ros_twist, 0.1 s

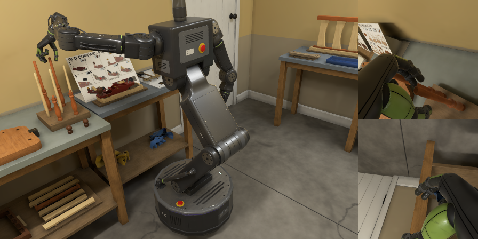R 181 -361 499, 81 -59 4, 15 13 -98, 70, tips 15 5 124, 24 89 125, 6 90 126, -10 40 66, -22 39 60. L 582 463 1076, -1 1 -100, -59 -81 0, 40, tips 15 -19 125, 24 -74 126, 6 -75 126, -10 -41 66, -22 -39 59. Base. Camera -975 931 1443, 66 -58 -48, -69 -72 -7

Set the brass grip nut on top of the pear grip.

right_twist: {linear: {x: 0.000, y: 0.000, z: 0.000}, angular: {x: 0.00, y: 0.00, z: 0.00}}
right_gripper: {position: 0.070}
right_thumb: {thumb_x: 0.000, thumb_y: 0.000, thumb_z: 0.000}
right_index: {index_x: 0.000, index_y: 0.000, index_z: 0.000}
right_middle: {middle_x: 0.000, middle_y: 0.000, middle_z: 0.000}
right_ring: {ring_x: 0.000, ring_y: 0.000, ring_z: 0.000}
right_little: {little_x: 0.000, little_y: 0.000, little_z: 0.000}
left_twist: {linear: {x: 0.002, y: -0.001, z: 0.039}, angular: {x: 0.00, y: 0.00, z: 0.00}}
left_gripper: {position: 0.040}
left_thumb: {thumb_x: 0.000, thumb_y: 0.000, thumb_z: 0.000}
left_index: {index_x: 0.000, index_y: 0.000, index_z: 0.000}
left_middle: {middle_x: 0.000, middle_y: 0.000, middle_z: 0.000}
left_ring: {ring_x: 0.000, ring_y: 0.000, ring_z: 0.000}
left_little: {little_x: 0.000, little_y: 0.000, little_z: 0.000}
cmd_vel: {linear: {x: 0.000, y: 0.000}, angular: {z: 0.00}}
